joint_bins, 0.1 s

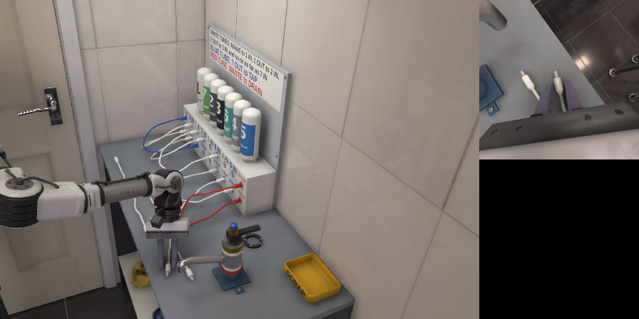R joints 80 90 -103 97 68 -95 132, 640 -372 19, -18 -42 -89, -92 39 0, 23. Torso joints 647. Base. Camera 421 -1169 856, 40 75 -52, 90 -44 5

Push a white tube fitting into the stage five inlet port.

128 127 128 128 128 128 128 52 128 128 128 128
